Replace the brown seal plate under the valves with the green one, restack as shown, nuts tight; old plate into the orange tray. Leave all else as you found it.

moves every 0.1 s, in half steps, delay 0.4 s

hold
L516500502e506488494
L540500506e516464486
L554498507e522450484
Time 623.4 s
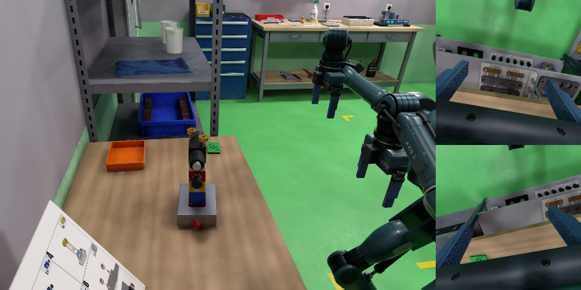C528 R585594498500600500513500401110e609574560 L598614417500600500513500401110e609593351

L556498507e522454484
L542500506e514472492
L520500502e506488496
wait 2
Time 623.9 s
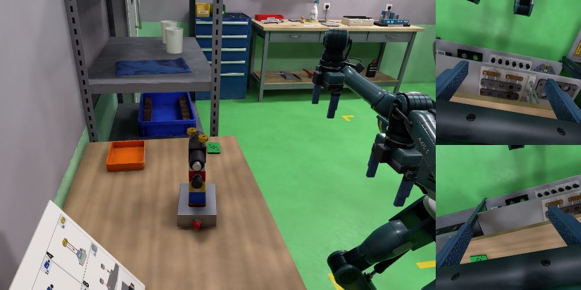C528 R585594498500600500513500401110e609574560 L609614419499600499513499401110e613584348

hold
B504500502
B515500508
B530500516
B544500523
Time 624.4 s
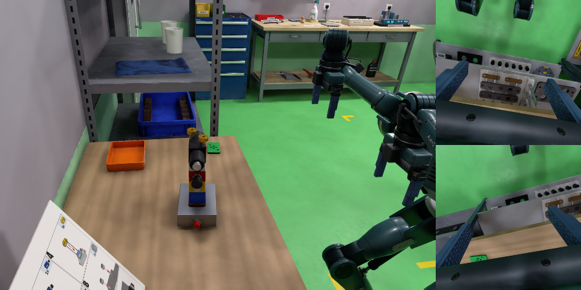C528 R585594498500600500513500401110e609574560 L610614419500600499513500401110e614583348

B554500527
B559501530
B560501531
B557501530
B550500526
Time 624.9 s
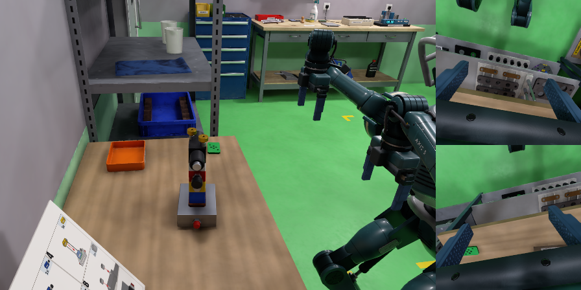C528 R565594490500600500519500402110e586574553 L595614412500600499519500402110e603583341

B539500521
B526500514
B512500506
hold
hold
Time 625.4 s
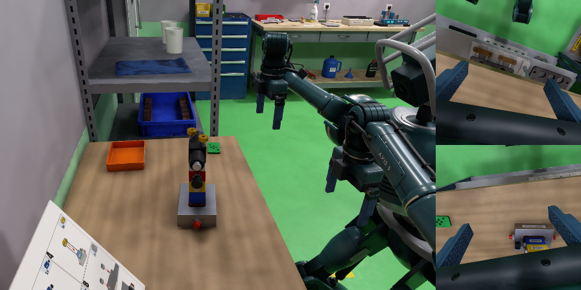C528 R532594472500600500530500404110e548574539 L570614398500600500530500404110e587583330

hold
hold
hold
hold
R484482487500512500500e500478486
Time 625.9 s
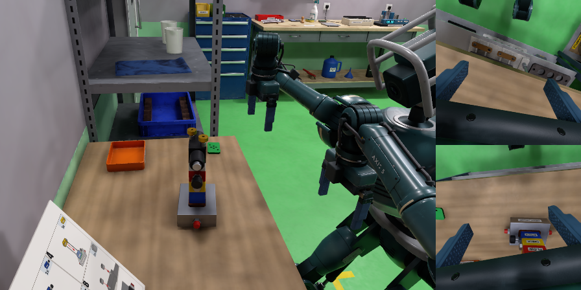C528 R531594472500600500530500405110e544574537 L570614398500600500530500405110e585583328

R466464474500524500500e497462469
R455454464500530500500e495452455
R451454463500534500460e496452451
R449454463500534502460e499452447
R448454461502534502460e500454441
R446458459502534502460e499458435
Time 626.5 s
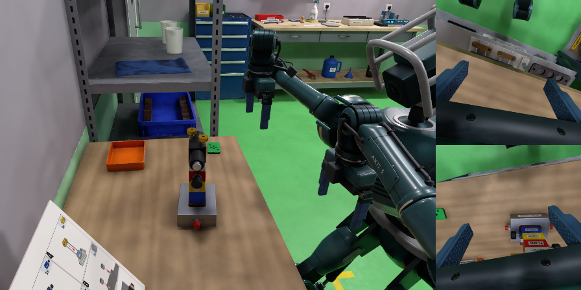C528 R526589468500600500519500402110e543567531 L569614398500600499530500405110e585583328

R444462456500534502460e499462431
R442468456500534502460e500466425
R442474456500534500466e501472419
R439482453500534500500e500482415
R439492453500534502500e497490410
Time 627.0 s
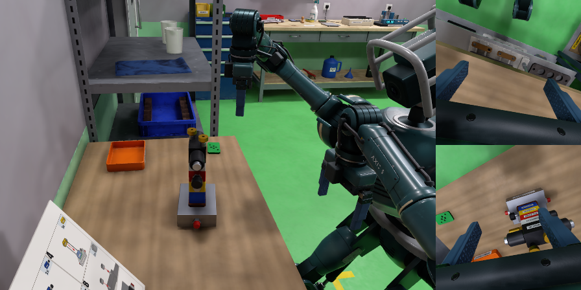C528 R512577457500600500487500401074e543556514 L569614398500600499530499405110e585583328

R446512459500532502500e492504428
R457532466500530502500
R473544481500524502500
R487542492500524502500
R496526497500552500500
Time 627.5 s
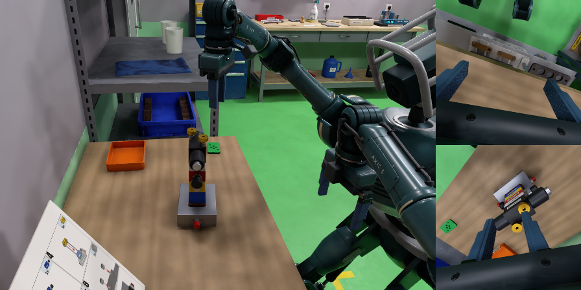C528 R496572444501600500455500411036e542552492 L569614398500600499530499405110e585583328

R498510500500586500500
R500502498500604502500
R502500500500606502500e511486498
R500500500500606500500
R500498500500606500500
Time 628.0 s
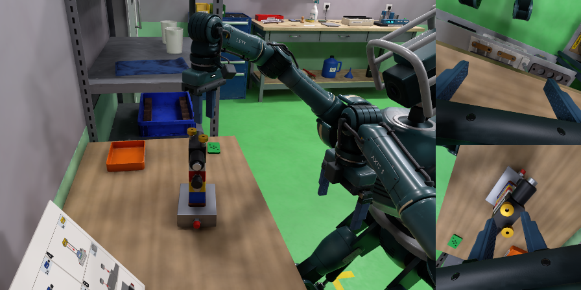C528 R492580442500600500427500432036e540554491 L569614398500600499530500405110e585583328

R500500500500606500500
R500500500500606502500
R500500500500606502500e511486498
R500500500500606500500
R500500500500608500500
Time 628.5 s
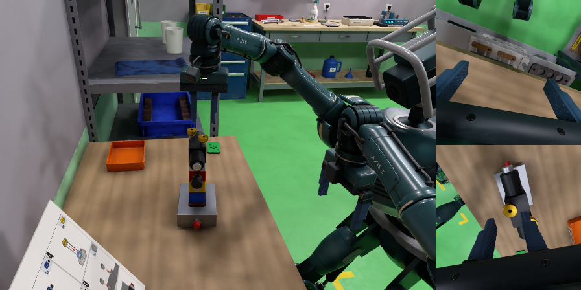C528 R492580442500600500405500532036e542552490 L569614398500600499530500405110e585583328

R500500502500600500500
R500500502500562500500
R500500500500522500500
hold
hold
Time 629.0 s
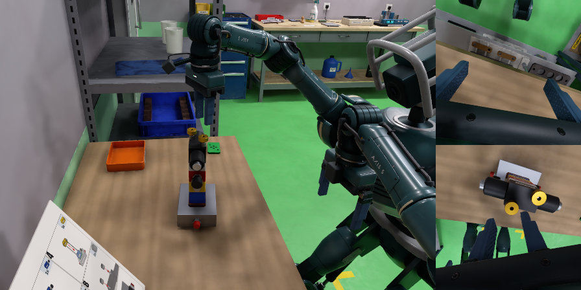C528 R492580442500600500465500594036e545549489 L569614398500600499530500405110e585583328

R500512502500510500500
R499524504500520500500
R499534506500526500500
R499538506500528502500
R499540504500526502500
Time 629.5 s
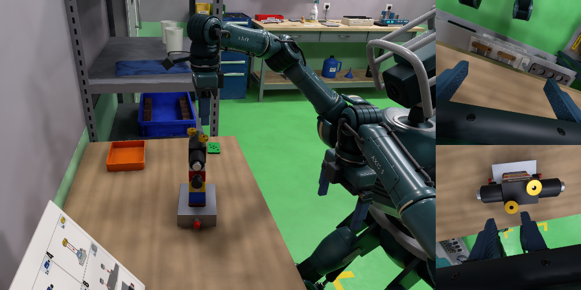C528 R492580442500600500484500599036e545549490 L569614398500600499530500405110e585583328

R500536502500518500500
R500534500500510500500
R502528500
R502516500
hold
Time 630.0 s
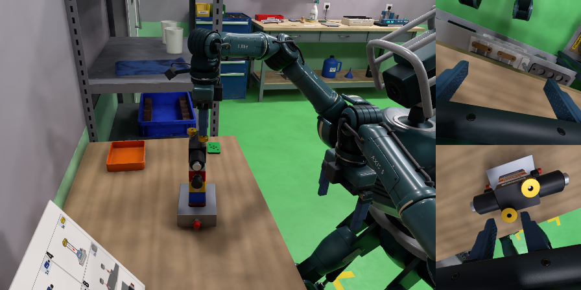C528 R492591443500600500508500600036e544549495 L569614398500600499530500405110e585583328

hold
R500500500500500500464
hold
hold
hold
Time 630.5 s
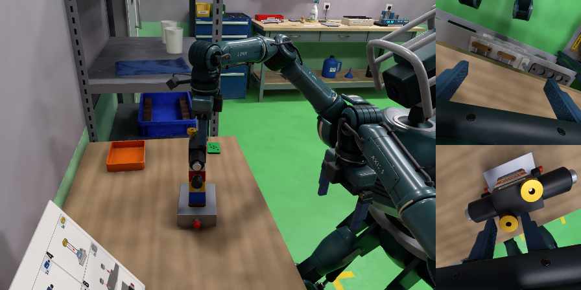C528 R492595443499600500510500600036e544550496 L569614398500600500530500405110e585583328

hold
hold
R498500498500456500500
R498500498500414498500
R498500498500396498500
R498500498500396500500
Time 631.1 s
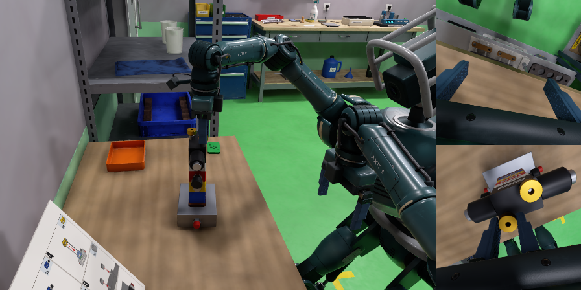C528 R492595443499600500510500599025e544550496 L569614398500600499530500405110e585583328

R498500498498394500500
R499500496498396500500
R499500496498396500500
R501500496498396500500e489510502
R501500496498396500500
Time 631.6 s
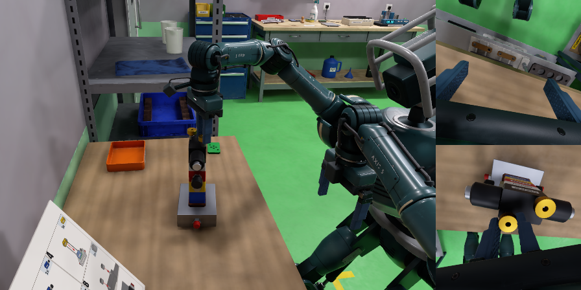C528 R492595443500600501438499578025e540555498 L569614398500600499530499405110e585583328

R501500494500394498500
R501500494500396498500
R501500494498394498500
R503500494498396498500e493510503
R503500494498394498500
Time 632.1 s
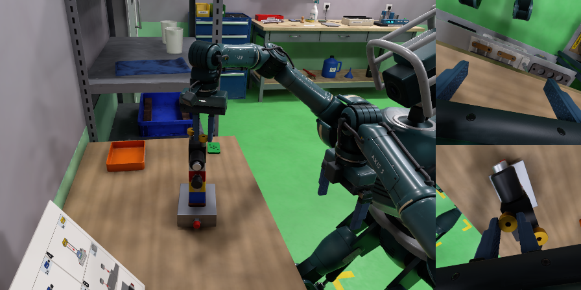C528 R492595444499600501401500486025e538558500 L569614398500600499530499405110e585583328

R503500494500394498500
R503500494500396498500
R503500496500396498500
R505500497500394498500e496508499
R505500497500396498500
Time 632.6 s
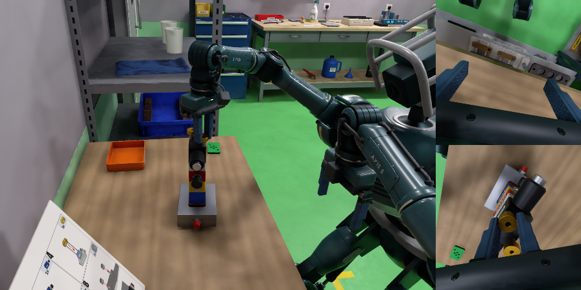C528 R491595443499600500455500411024e535562500 L569614398500600499530499405110e585583328

R505500497500402498500
R505500497500438498500
R505500497500474498500
hold
hold
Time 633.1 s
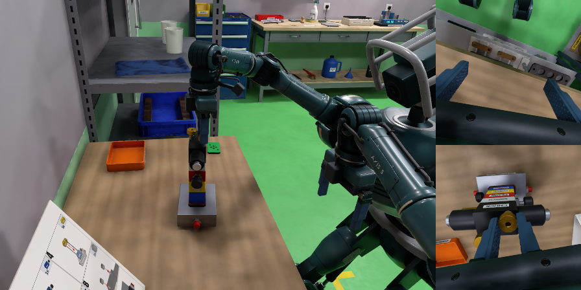C528 R491595443499600500536500407024e534564500 L569614398500600499530499405110e585583328

R504500499500502500515
R504500499500512500512
R500500500500548500500
R498500500500586498500
R500500500500604500500e509484497
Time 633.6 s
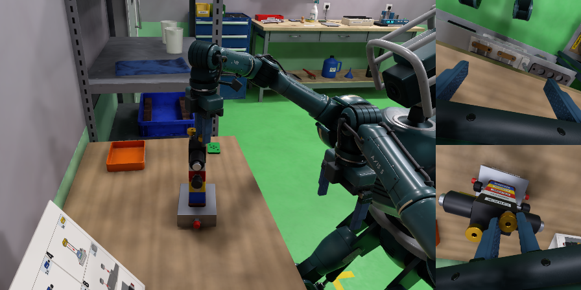C528 R492595443499600500553500415029e534565500 L569614398500600499530499405110e585583328

R502500500500606500500
R502500502500608500500
R498500500500608500500
R498500500500606500500
R500500500500606502500e510484500
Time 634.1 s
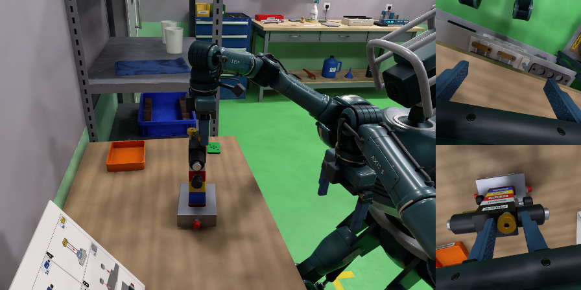C528 R492595443500600500483500401036e535562500 L569614398500600499530500405110e585583328

R500500500500606502500
R500500500500608500500
R500500500500606500500
R500500502500608502500e512482498
R502500500500608502500
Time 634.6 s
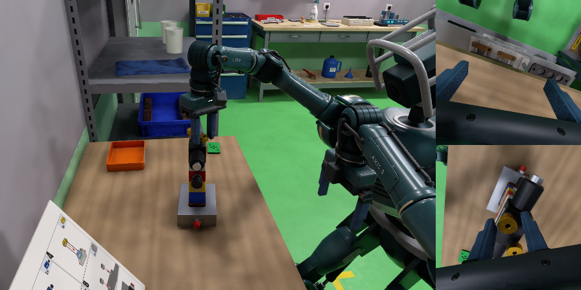C528 R492595443499600500413500451036e537559500 L569614398500600499530500405110e585583328

R502500500500606500500
R500500500500608500500
R498500500500608500500e513482494
R500500500500608502500
R500500500500608502500
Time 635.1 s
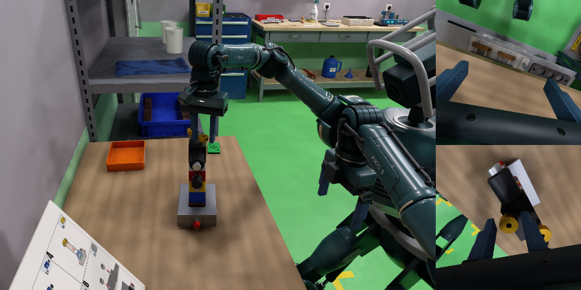C528 R492595443500600500411499546036e539556499 L569614398500600499530500405110e585583328

R500500500500608500500
R500500500500606500500
R500500500500606500500e507494497
R500500500500608500500e500502502
R500500500500606500500
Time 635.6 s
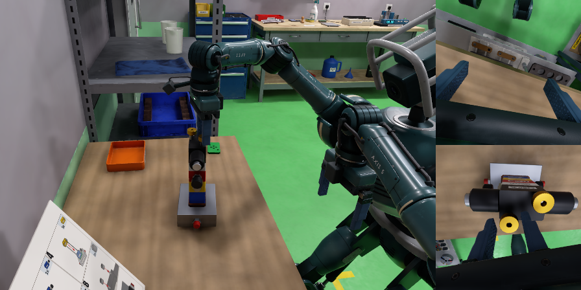C528 R492595443500600500490500599036e542552497 L569614398500600499530500405110e585583328

R500500500500606500500e500502502
R500500500500608502500
R500502502500608500500e498502502
R500500500500606500500e498502500
R500500500500600500464
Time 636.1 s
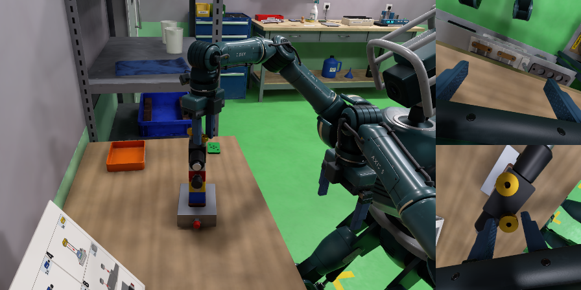C528 R492595443500600500577500564036e543551496 L569614398500600499530500405110e585583328

R500498500500560500500
R500498500500510500500
R500498500500454500500
R502498498500412500500
R502498498500392500500
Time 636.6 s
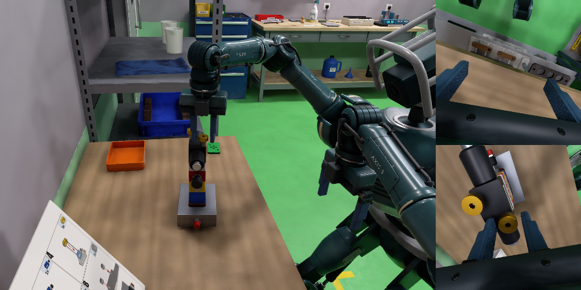C528 R492595443500600500597500475027e544550496 L569614398500600500530500405110e585583328

R502498498500388500500
R500498498500390500500
R500498498500388500500
R500498498500388498500
R500498498500390498500e492510501
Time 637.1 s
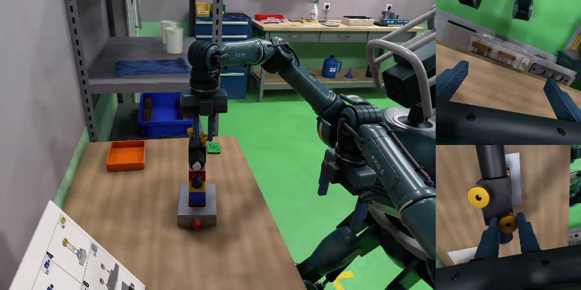C528 R492595443500600500589500545025e541554498 L569614398500600499530500405110e585583328

R500498498500390500500
R500498498500388500500
R500498498500388500500
R501498496500390500500
R501498496500390500500
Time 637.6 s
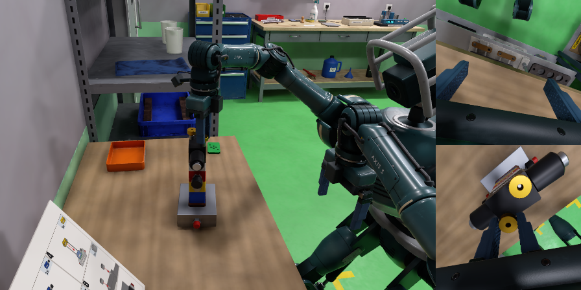C528 R492595443500600500508500600025e538557500 L569614398500600499530500405110e585583328

R501498496500390500500
R501498496500390500500e496508497
R501498496500388500500
R501498496500388500500
R501498496500388500500
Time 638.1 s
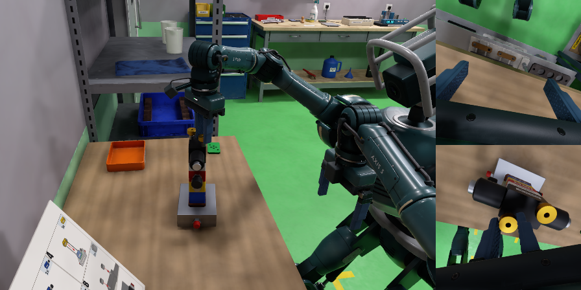C528 R492595443500600500419500559025e535562500 L569614398500600499530499405110e585583328

R501498496500390500500
R501498496500388500500
R503498496500388500500e496502497
R503498496500390498500e505490497
R503498496500388498500
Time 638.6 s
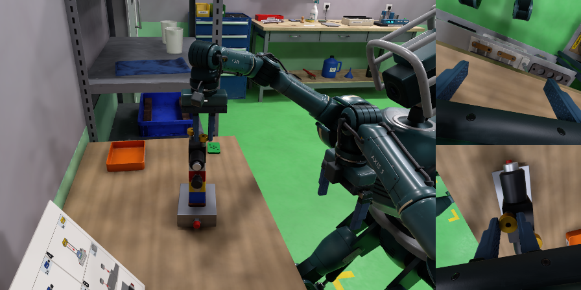C528 R492595443500600500404500472025e534565500 L569614398500600499530499405110e585583328

R503498496500388500500
R503498496502388500500e503496496
R503500496502388498500
R503500496502390498500e499500496
R503500496500396498500
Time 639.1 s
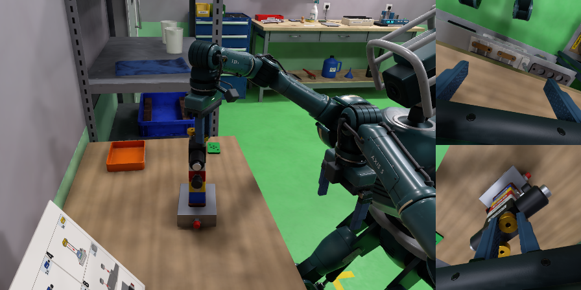C528 R492595443500600500474500403025e533566501 L569614398500600499530499405110e585583328

R503500496500434500500
hold
hold
hold
R503500496500502500515
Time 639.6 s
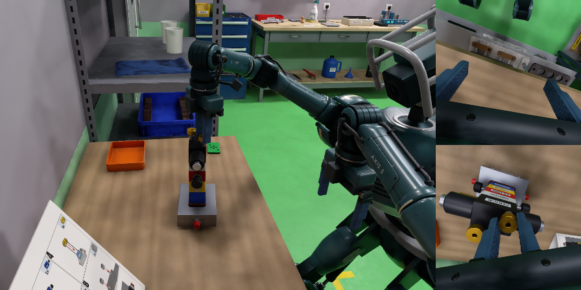C528 R492595443500600500567500426025e533566500 L569614398500600499530499405110e585583328

R503500496500512500511
R500500498500550500500
R500500502500590500500
R500500502500608500500e508486499
R500500500500612500500
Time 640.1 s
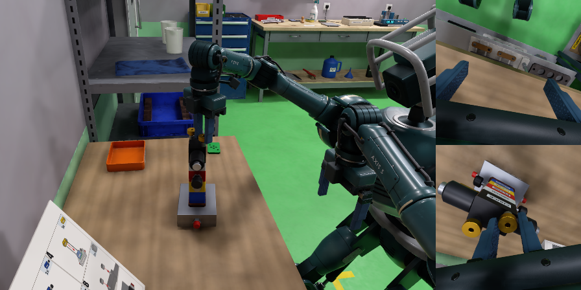C528 R492595443500600500563500422036e533566500 L569614398500600500530500405110e585583328

R500500500500610500500
R500500500500610500500
R500500500500610500500e508484499
R500500500500610502500
R500498500500610502500
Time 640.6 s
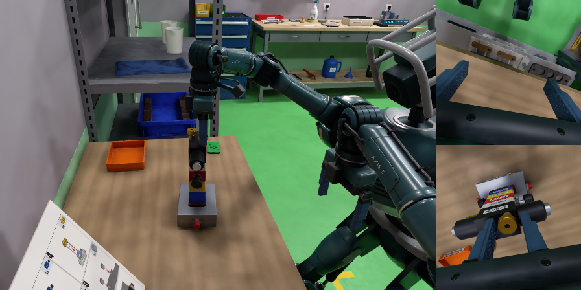C528 R492595443500600500479500402036e535563500 L569614398500600499530500405110e585583328

R500500500500610500500
R500500500500610500500e511486496
R500500500500612500500
R500500500500610502500
R500500500500610502500
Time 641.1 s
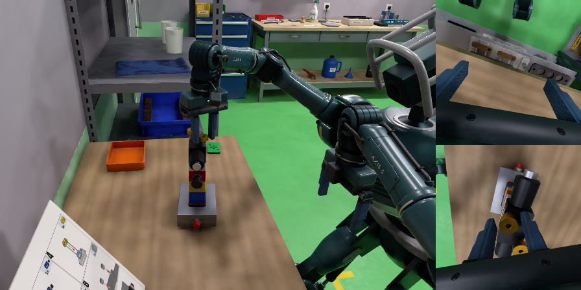C528 R492595443500600500403500477036e536560500 L569614398500600499530500405110e585583328

R500500500500610500500e512484498
R500500500500610500500
R500500500500610502500
R500500500500610502500
R500500502500610500500e515482492
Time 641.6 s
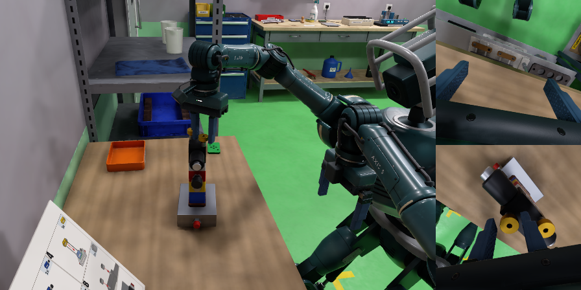C528 R492595443500600500422500563036e539556499 L569614398500600499530500405110e585583328

R500500500500610500500
R500500500500610500500
R500500500500610502500e504494499
R500500500500612500500
R500500500500610500500e498502500
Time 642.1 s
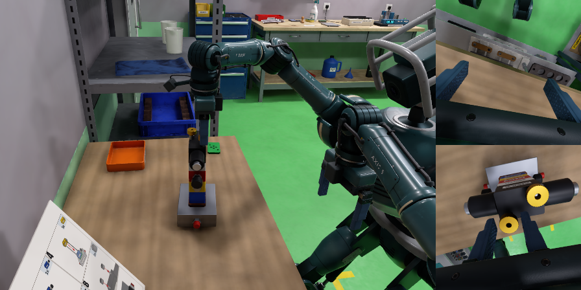C528 R492595443500600500523500597036e542552497 L569614398500600499530500405110e585583328

R500500500500610500500
R500500502500610500500e498502502
R500500500500610500500
R500502500500602500464
R500500500500562500500
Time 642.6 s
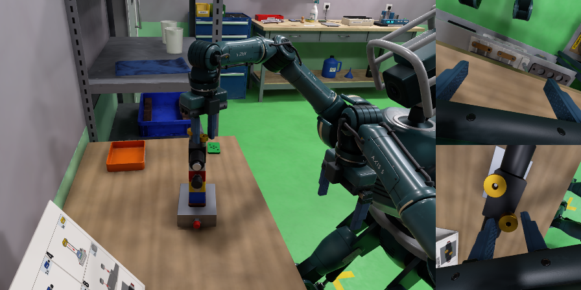C528 R492595443500600500591500541036e543551496 L569614398500600499530500405110e585583328

R500496500500512500500
R502498500500454500500
R502498498500410500500
R502496498500392500500
R502496498500388500500
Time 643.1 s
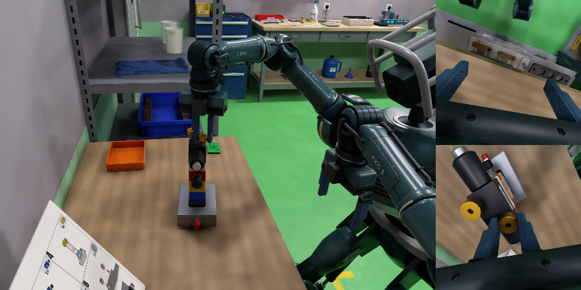C528 R492595443500600500597500476025e544550496 L569614398500600499530500405110e585583328

R500496498500388500500
R500496498500390500500
R500496498500390498500
R500496498500390498500e493512503
R500496498500390500500
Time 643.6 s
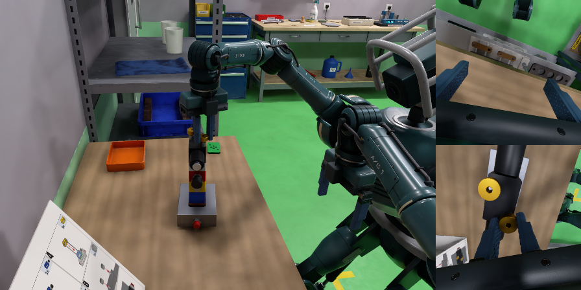C528 R492595443500600500577500564025e541554498 L569614398500600499530499405110e585583328

R500496498500390500500
R500496498500388500500
R500496498500388498500
R501496496500388498500e494510499
R501496496500388500500
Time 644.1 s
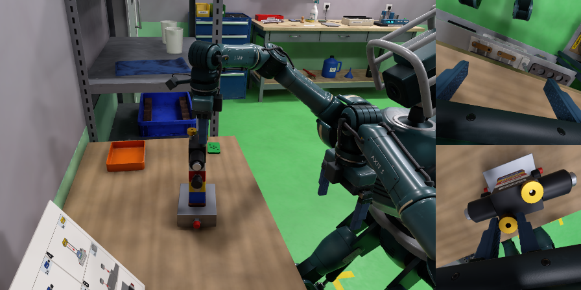C528 R492595443500600500487500599025e538558500 L569614398500600499530499405110e585583328

R501496496498388500500
R501496496498390500500
R501496496498388500500
R501496496500388500500
R501496496500388500500e496506497
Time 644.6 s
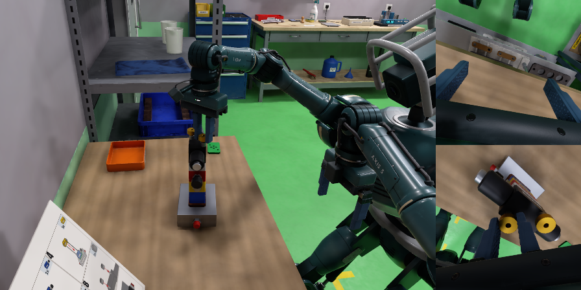C528 R492595443500600501405500531025e536561500 L569614398500600499530499405110e585583328

R501496496498390498500
R503496496498388498500
R503496496500390498500e502496498
R503498496500390500500
R503498496500388500500
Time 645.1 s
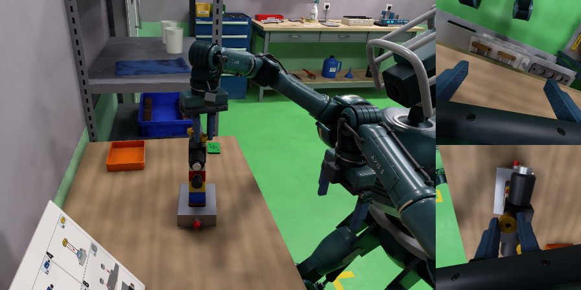C528 R492595443499600500418500443025e534565500 L569614398500600499530499405110e585583328

R503498496500388498500e497506495
R503498496500390498500
R503498496500388500500
R503498496500394500500
R503498496502434500500
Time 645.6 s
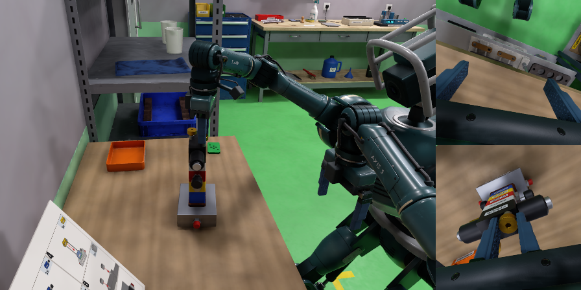C528 R492595443499600500506500400024e533566500 L569614398500600499530499405110e585583328

hold
R503498496500496500500
hold
R503498496500500500514
R503498496500504500512
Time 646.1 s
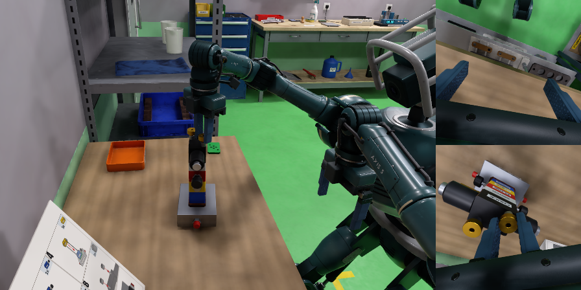C528 R492595443500600500569500427024e532568500 L569614398500600499530499405110e585583328

R502498498500514500500
R500500502500550500500
R498500502500588500500e508484499
R500500500500606500500e516470499
R500500498500612500500
R500500500500612500500
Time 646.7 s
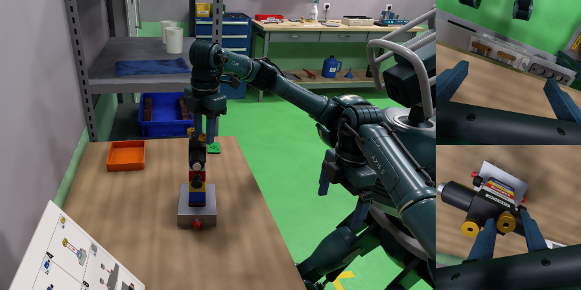C528 R492594443499600500556500417036e532567500 L569614398500600499530500405110e585583328

R500502500498612500500e508486501
R500500500498608500500
R500498500500610500500
R500500500500610500500
R500500500500612502500e510484500
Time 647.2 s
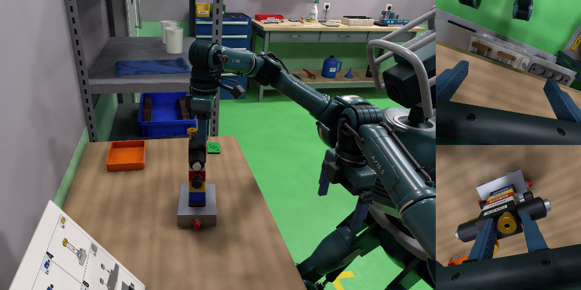C528 R492594443500600500469500405036e535562500 L569614398500600499530500405110e585583328

R500500502500610502500
R500500500500610500500
R500500500500610500500
R500500500500612500500e513482496
R500500500500612500500
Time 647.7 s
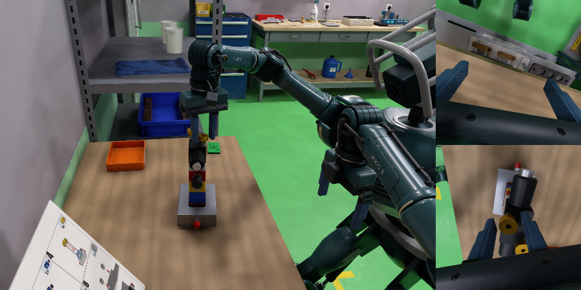C528 R492594443499600500403499476036e538558499 L569614398500600499530500405110e585583328

R500500500500610500500
R500500500500610502500
R500500502500610502500
R500500500500610500500
R500500500500610500500
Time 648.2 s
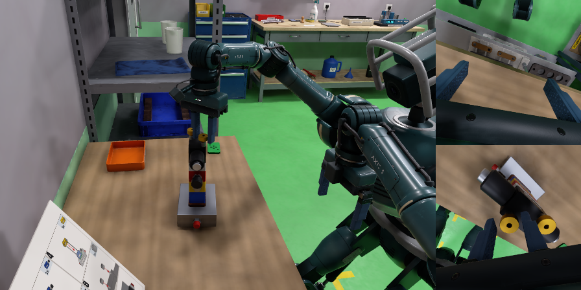C528 R492594443500600500429500570036e540555498 L569614398500600499530500405110e585583328

R500500500500612500500
R500500500500610500500
R500500500500610500500e502498498
R500500500500610500500
R500500502500610500500e498504502
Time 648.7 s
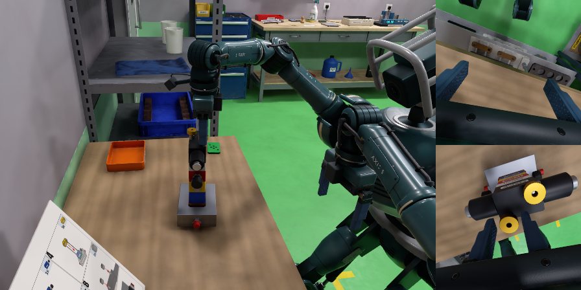C528 R492594443500600500532500595036e543551497 L569614398500600499530500405110e585583328

R500498500502610500500
R500502500502612500500
R500500500500602502464
R502498500500560500500
R500498500500512500500
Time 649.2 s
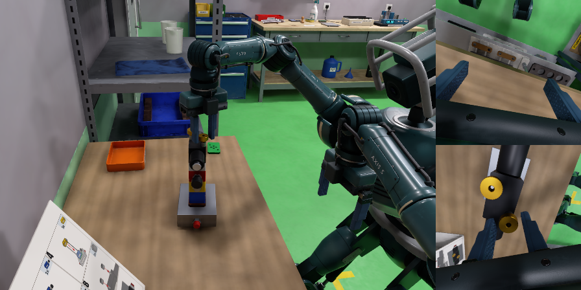C528 R492594443500600500595500532036e543551496 L569614398500600499530500405110e585583328

R502500498500454500500
R502500498500410500500
R502500498500390498500
R502500498500386498500
R500500498500388498500
